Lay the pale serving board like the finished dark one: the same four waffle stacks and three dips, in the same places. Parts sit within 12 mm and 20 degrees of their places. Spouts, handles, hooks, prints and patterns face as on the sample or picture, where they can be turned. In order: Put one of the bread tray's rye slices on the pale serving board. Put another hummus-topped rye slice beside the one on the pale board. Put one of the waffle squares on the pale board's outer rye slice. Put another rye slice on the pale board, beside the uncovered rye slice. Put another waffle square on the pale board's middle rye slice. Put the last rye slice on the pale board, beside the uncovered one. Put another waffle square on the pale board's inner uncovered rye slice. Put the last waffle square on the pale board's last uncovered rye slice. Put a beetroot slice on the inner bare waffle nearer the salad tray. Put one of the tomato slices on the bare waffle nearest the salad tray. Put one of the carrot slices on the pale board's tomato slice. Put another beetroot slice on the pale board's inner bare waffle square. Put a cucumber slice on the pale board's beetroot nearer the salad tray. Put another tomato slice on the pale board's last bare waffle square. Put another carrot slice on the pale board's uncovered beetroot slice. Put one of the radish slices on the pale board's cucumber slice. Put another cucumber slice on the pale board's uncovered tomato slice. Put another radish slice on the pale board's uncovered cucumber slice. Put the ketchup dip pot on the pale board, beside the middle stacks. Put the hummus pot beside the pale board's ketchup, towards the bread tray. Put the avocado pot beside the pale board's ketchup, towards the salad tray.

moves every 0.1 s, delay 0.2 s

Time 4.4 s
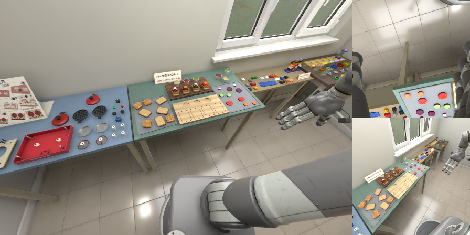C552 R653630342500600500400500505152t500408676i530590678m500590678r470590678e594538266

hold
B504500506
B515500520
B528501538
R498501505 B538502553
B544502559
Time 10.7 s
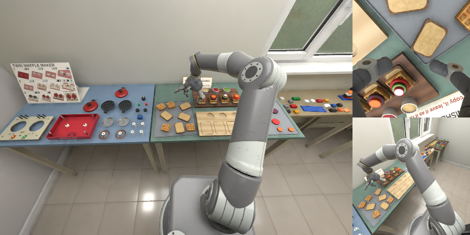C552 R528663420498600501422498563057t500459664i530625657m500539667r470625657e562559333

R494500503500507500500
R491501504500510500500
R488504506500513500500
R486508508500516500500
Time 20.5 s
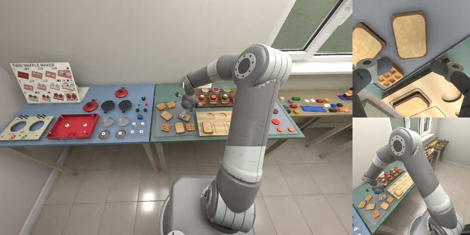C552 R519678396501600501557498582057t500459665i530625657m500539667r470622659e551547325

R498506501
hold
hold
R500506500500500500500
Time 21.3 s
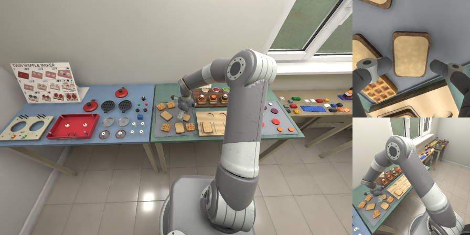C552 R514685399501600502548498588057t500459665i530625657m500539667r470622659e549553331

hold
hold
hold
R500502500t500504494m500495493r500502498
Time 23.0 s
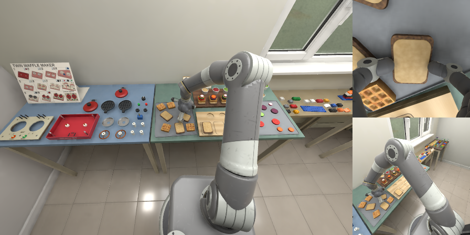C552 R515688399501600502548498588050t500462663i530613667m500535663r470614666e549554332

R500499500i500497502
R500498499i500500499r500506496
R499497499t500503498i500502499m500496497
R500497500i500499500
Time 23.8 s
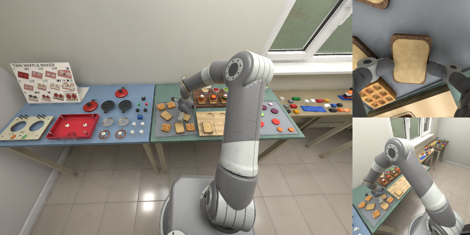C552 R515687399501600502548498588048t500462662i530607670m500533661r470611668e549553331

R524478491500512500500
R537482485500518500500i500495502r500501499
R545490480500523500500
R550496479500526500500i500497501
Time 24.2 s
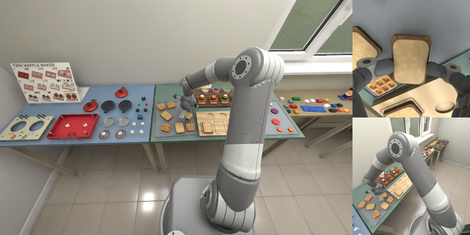C552 R522679396501600502558497581047t500463660i530601674m500533660r470605672e553546323

R552499479500526500500t500503499i500497501
R552500479500525500500
R551500479499525499500e513492483
R551500479499526499500
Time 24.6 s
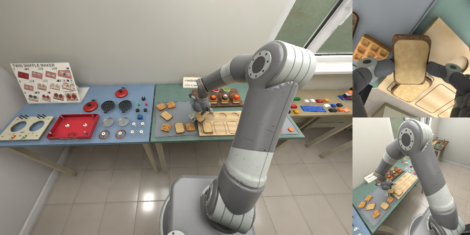C552 R544677387502600502585497553046t500463659i530597675m500532660r470603673e558540314

R550500480500525499500
R544502481500522499500
R537504484500518499500
R524507491500512500500
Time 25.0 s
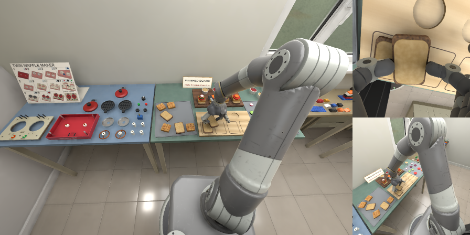C552 R563677378503600501598497522046t500463659i530596675m500532660r470603673e562537309

R512509496500506500500
R504506498t500504498m500494497
hold
hold
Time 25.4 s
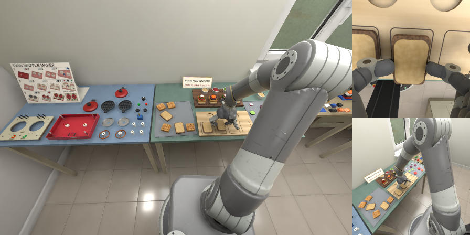C552 R574680374503600501600497502046t500463659i530596675m500532660r470603673e565538307

hold
R500505500
R500510500t500503499i500502500m500495499r500506496
R500511500i500504499m500496499r500507495
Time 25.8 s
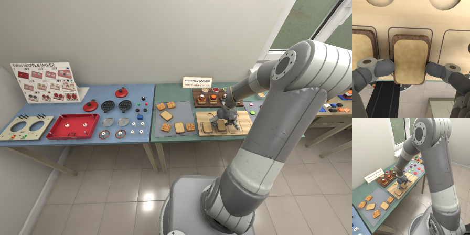C552 R575680373504600501600496502045t500463659i530596675m500532659r470603673e565538307

R500509500t500502499i500506497r500508494
Ri500506497r500509494
Ri500506496m500497499r500509494
R500500500i500505497r500509494
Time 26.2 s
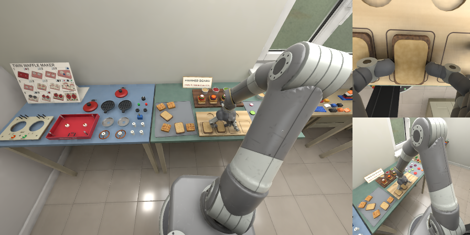C552 R575685373504600500600496502045t500463659i530599674m500531660r470605672e565540310

Ri500505497
Rt500501499i500503499m500498499
R500496500t500501500i500499501m500499500r500499501
R500493500t500499501i500497502m500501500r500498501
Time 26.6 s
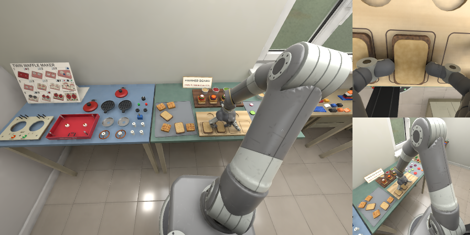C552 R575685373504600501600496502045t500463659i530606670m500532660r470613667e566540310

Rt500498504m500502500
Rt500497505i500498501m500504502
R500500500t500498504i500509494m500507507r500507495
Ri500514490r500510492
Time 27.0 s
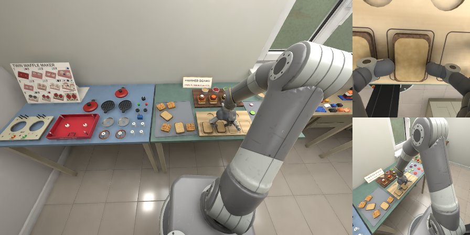C552 R575683373504600501600496502047t500462660i530605671m500532660r470611668e565539309

Ri500515489r500510492
R500499500t500498502i500512491m500502504r500506495
R500495500t500497505i500508494m500503505r500505496
R499489500t500497504i500505496r500505496
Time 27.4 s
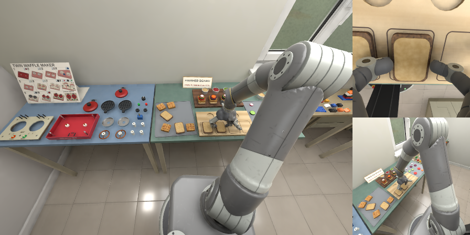C552 R575683373504600501600496502056t500460664i530616664m500539666r470618663e565539309

R494480504500496500500r500504496
R486473509499491500500e495492489
R474475516499484500500i500502498r500503497e494495495
R464483523500478500500r500505496e493500504
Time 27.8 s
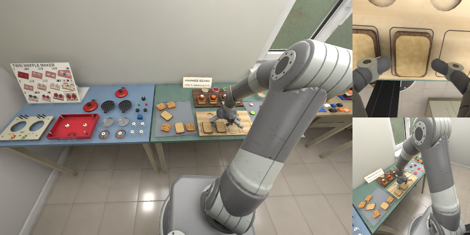C552 R574678374504600501600496504063t500456669i530623659m500542671r470622659e564537307

R457491527500474500500t500499500i500504496r500503497
R456496527500472500500r500503497
R455499528500472500500
R455499528500473501500
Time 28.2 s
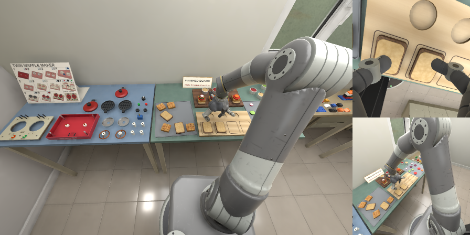C552 R557670385503600502592496540063t500456669i530622659m500542671r470624658e560537310

R456500528500473501500i500504496
R456500527500472500500
R456500527500472500500e493519525
R456500528500473500500i500503497
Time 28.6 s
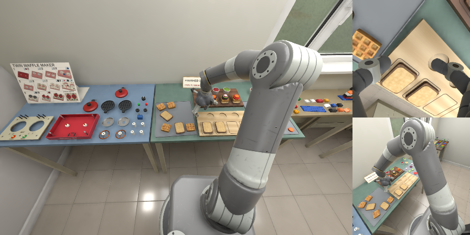C552 R540670396502600502571497571063t500456669i530622659m500542671r470625657e557542317

R456500528500473501500
R455500528500472501500
R456501527501473500500i500503497
R456502527501473500500
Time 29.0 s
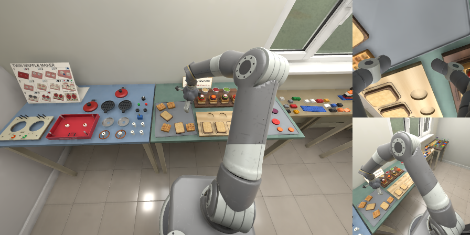C552 R518670410501600502529498596064t500456669i530621660m500542671r470625657e551554331

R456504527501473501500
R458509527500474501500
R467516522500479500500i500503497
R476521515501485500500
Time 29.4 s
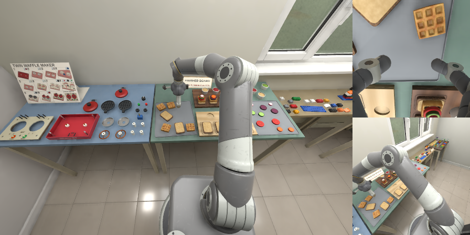C552 R499671422499600502488498599064t500456669i530621661m500542671r470625657e541567342

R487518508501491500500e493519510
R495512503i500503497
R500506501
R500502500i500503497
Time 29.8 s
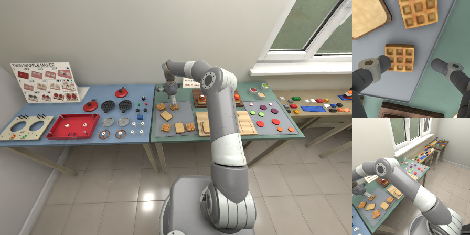C552 R489679428500600501468499595064t500456669i530619662m500542671r470625657e537576347

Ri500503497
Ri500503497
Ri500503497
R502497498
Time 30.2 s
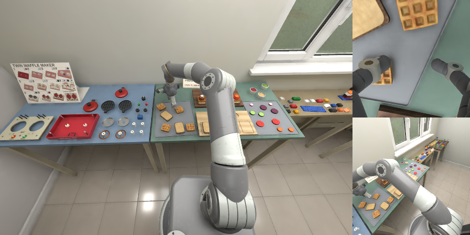C552 R489680428499600502468498595064t500456669i530617663m500542671r470625657e537576347

R506495495i500505496
R514494490501499500500i500506495
R521496486
R524499483i500505496
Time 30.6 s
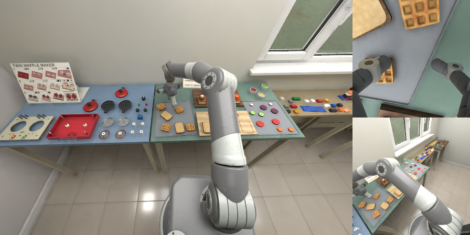C552 R491679427499600502468498595064t500456669i530617664m500542671r470625657e540572345

R523502484499499500500i500505496
R516504488i500505496
R509505494i500503497
R503504498
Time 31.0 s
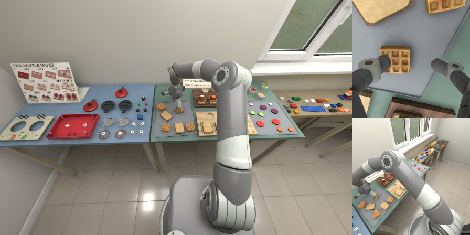C552 R501679420499600503467497594064t500456669i530622660m500542671r470625657e547566341

hold
hold
hold
R501497499
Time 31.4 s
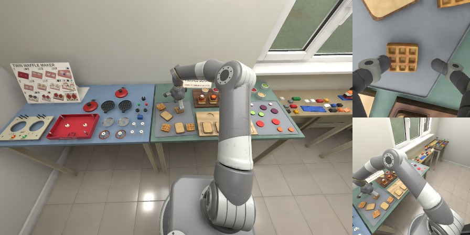C552 R502680419499600502467498594064t500456669i530624657m500542671r470625657e547566341

R502495498
R506496495
R510499493
R508502495
R504504497
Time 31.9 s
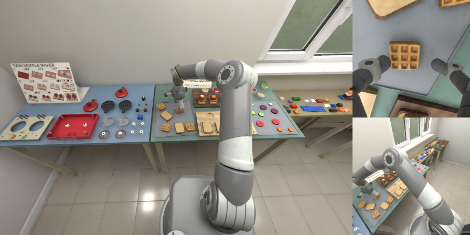C552 R503679418499600502467498594064t500456669i530624657m500542671r470625657e548565340

hold
hold
R500500500
hold
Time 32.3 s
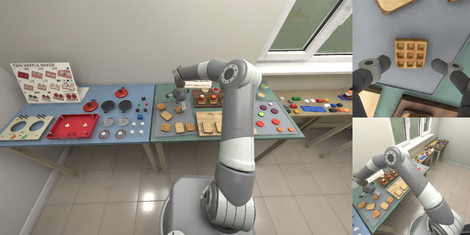C552 R505680416499600502467498594064t500456669i530624657m500542671r470625657e550564339

R500502500
R501509500
R501516500500499500500e504509505
R500517500
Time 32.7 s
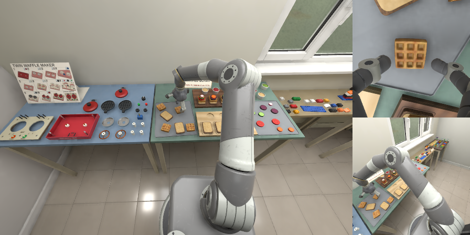C552 R505681416499600502467498594064t500456669i530624657m500542671r470625657e550565340

R500514500
R500507500
hold
hold
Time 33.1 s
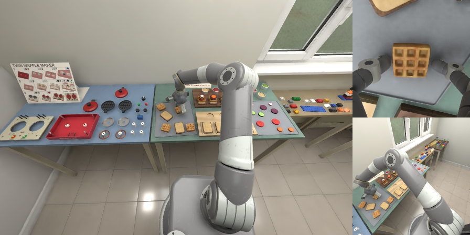C552 R506687416499600502466498594064t500456669i530624657m500542671r470625657e550568342

R500501500t500502498m500495494
R500502500t500509491m500488488
R500503500t500512489m500488490
R500503500t500509493m500499499
Rt500503502i500498502m500499503r500497503
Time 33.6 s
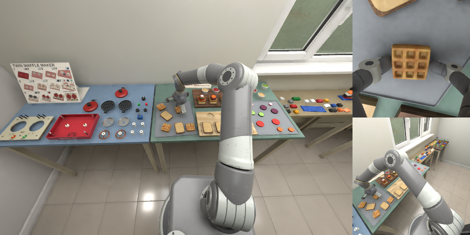C552 R506688416499600502466498594053t500460664i530624657m500536663r470625657e550568342

Rt500498506i500493506m500497503r500493506
Rt500497505m500493498
Rt500499501i500492506m500493497r500492506
Rt500502499i500492506r500492506
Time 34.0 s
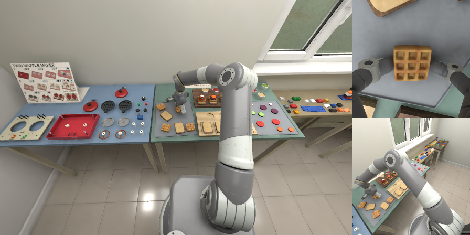C552 R505689416499600502466498594053t500460666i530620661m500537666r470620661e550569342

Rt500503497i500492506m500496497r500492506
Ri500492505m500497498r500492505
Rt500503498i500494504r500493504
Ri500495503r500495503
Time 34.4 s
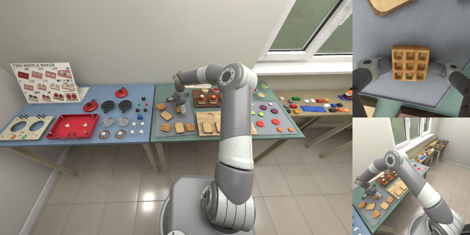C552 R506689416499600502466498594052t500460665i530612667m500535663r470612667e550569342

Ri500495503m500496498r500496503
hold
R501499499
R501497499t500503498i500496502m500497498r500499500
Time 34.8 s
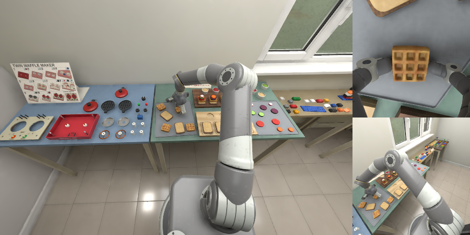C552 R505689416499600502466497594051t500460664i530608670m500534663r470606671e550569342

R500492500
R501487499
R508480493500502500500
R516476485500504500500
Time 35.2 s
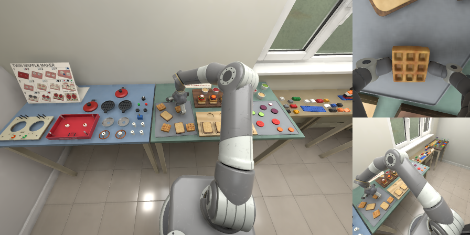C552 R506686416499600502466497594051t500460663i530604672m500534662r470604672e550568342

R527479475500505500500
R535486468500507500500
R539492465499508500500e524475471
R540496464499508500500
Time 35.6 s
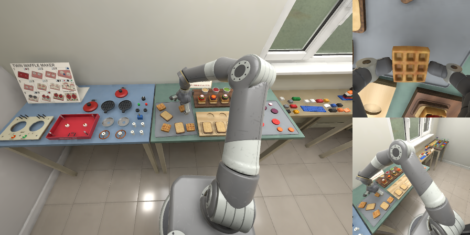C552 R517677406499600503474497596051t500461663i530604672m500534661r470604671e557554331

R540499464499508500500
R539500464499508500500
R539500464499508500500
R539500465499508500500
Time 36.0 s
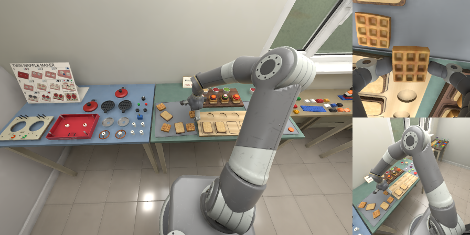C552 R534676390500600503486497599050t500461663i530604672m500534661r470604671e565545317

R535501468499507500500
R528502474499506500500
R519504483
R510505490499502500500
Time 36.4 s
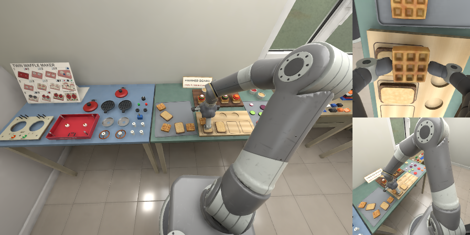C552 R547676377500600503495497600050t500461663i530604672m500534661r470604671e568539308

R504504496
Re503501501
hold
hold
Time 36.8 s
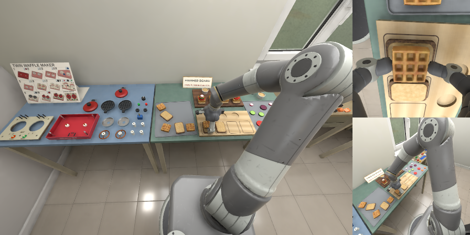C552 R552678373499600502498498600050t500461663i530604672m500534661r470604671e570538305

R499504501
R499509501i500501500
R500510500i500502499r500501499
R500508500i500503499r500502499
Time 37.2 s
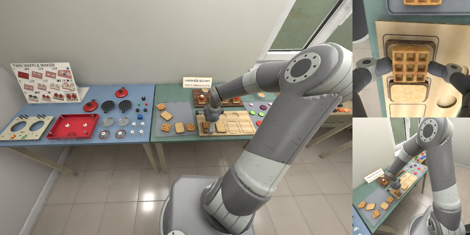C552 R551680373500600502498498600050t500461663i530604672m500534661r470604671e571539306

Rt500503499i500503498r500503498
Rm500498499r500503498
Ri500502498r500503499
hold
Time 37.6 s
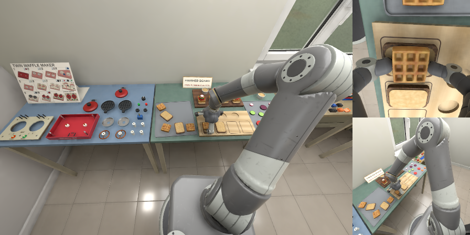C552 R551682373500600502498498600051t500461662i530607670m500534661r470607670e571540308

Rt500502499r500501500
Rt500501500i500500501m500499500r500498500
Rt500499501i500499501m500501502r500499500
Rt500498502r500499500
hold
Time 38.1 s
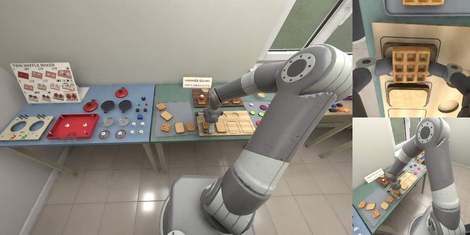C552 R551682373500600502498498600051t500461662i530609669m500535661r470608669e571540308

hold
Rt500501499
R500498500t500498503m500502504
R500493500
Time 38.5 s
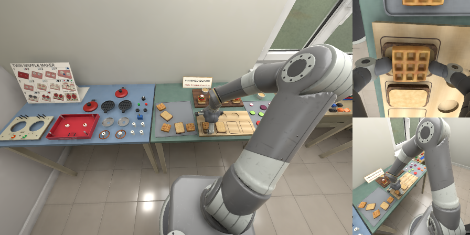C552 R551682373500600502498498600054t500459664i530607670m500537663r470607669e571540308

R497486501501501500500m500501504
R492480503501503500500t500500501i500506496m500500501r500506497
R480482507500506500500t500501499i500511492r500511493
R465490514499511500500i500513490m500500499r500513491
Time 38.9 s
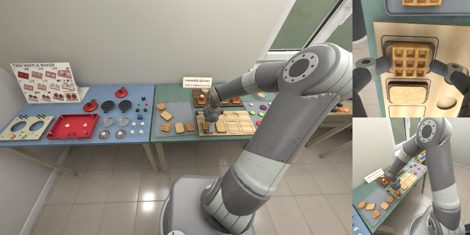C552 R551679374500600503499497600058t500457667i530607670m500539667r470607669e570539306

R455497519499514500500t500501498i500511492r500510492e482506520
R452500519500515500500t500501498i500508494m500501500r500507494e481508522
R454500518500515500500r500504496
R454500519500515500500
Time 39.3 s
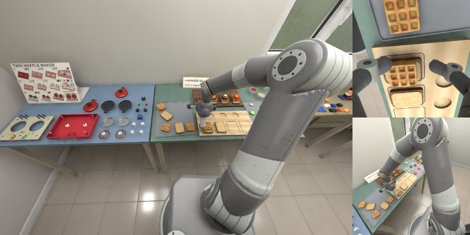C552 R537674379500600502514498599057t500458666i530620661m500538667r470620661e563538309

R453500519500515500500i500501499
R453500519501514500500r500501499
R453499519501514500500
R453500518500515500500
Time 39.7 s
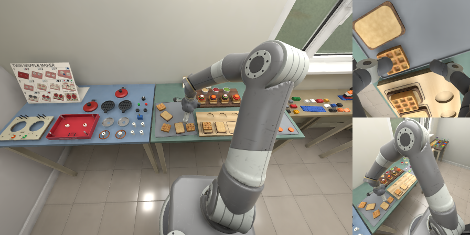C552 R514674389501600501539498592057t500459664i530623658m500539667r470624657e549544321

R454502519500515500500i500502498e475517519
R454505519501514501500e475519519
R460509516501513501500e475519517
R468515512501510500500e478519515
